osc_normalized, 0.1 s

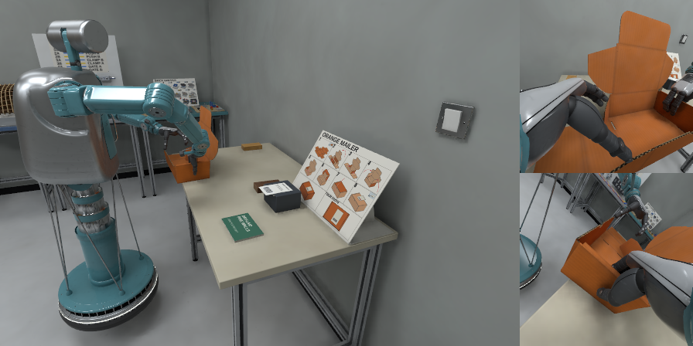R 476 -97 825, -1 5 -100, -7 100 5, 4, tips 16 40 123, 21 58 125, 4 60 123. L 431 173 884, 16 -77 -62, -98 -6 -18, 95, tips 15 17 121, 21 -93 125, 4 -93 125. Base. Camera 309 -1383 1366, 33 86 -40, 93 -36 1

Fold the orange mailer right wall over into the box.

[0.000, 0.000, 0.000, 0.000, 0.000, 0.000, 0.99, 0.000, 0.000, 0.000, 0.000, 0.000, 0.000, 0.000, 0.000, 0.000, -0.012, -0.113, 0.024, 0.070, -0.062, -0.052, -0.46, 0.000, -0.014, 0.000, 0.000, 0.017, 0.000, 0.000, 0.018, 0.000, 0.000, 0.000, 0.000]
